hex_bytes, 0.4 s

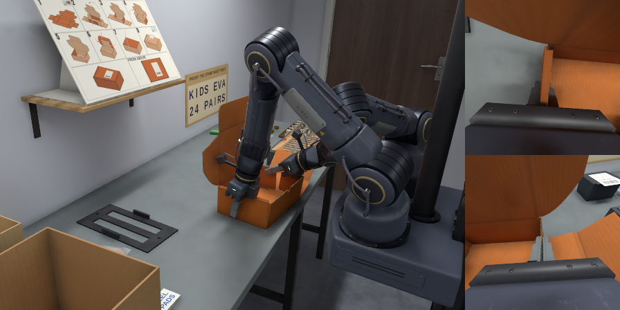R 145 541 1236, -74 49 45, 52 0 86, 2. L 30 591 1036, -20 97 12, 54 1 84, 9. Base. Camera 613, 1 37 93, 100 -3 0

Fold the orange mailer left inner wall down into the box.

800800800800800800FFF7FC7E981185F8107F9E12800800800
